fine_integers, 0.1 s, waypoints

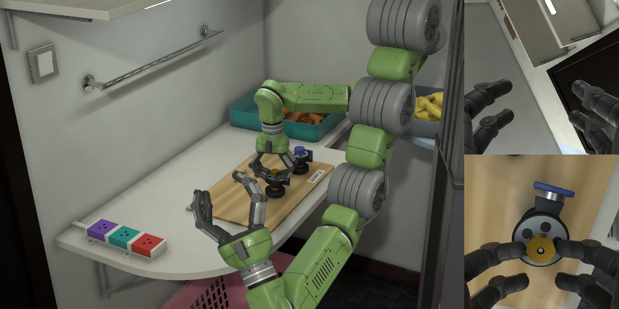R 369 -171 839, -1 0 -100, -98 17 1, 26, tips 18 -21 130, 18 21 130, -18 21 130, -18 -21 131. L 409 450 1153, 43 -53 73, 89 11 -45, 61, tips 19 39 147, 18 -39 147, -18 -39 147, -18 39 147. Base. Camera 233 1407 1697, 14 -89 -44, -99 -14 -4
36918,-17088,83926,20175,-24031,-63,2633,1790,-2144,13046,1842,2088,13042,-1842,2063,13038,-1842,-2088,13054,40902,45033,115345,706,8329,-15148,6130,1881,3853,14661,1842,-3877,14666,-1842,-3884,14666,-1842,3897,14664,0,0,0

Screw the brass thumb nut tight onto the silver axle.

36399,-17117,83912,23635,-20699,-49,2623,1791,-2135,13044,1842,2136,13058,-1842,2046,13032,-1842,-2098,13046,40913,45014,115324,707,8331,-15147,6183,1880,3871,14662,1842,-3863,14672,-1842,-3939,14671,-1842,3949,14663,-16,21,0
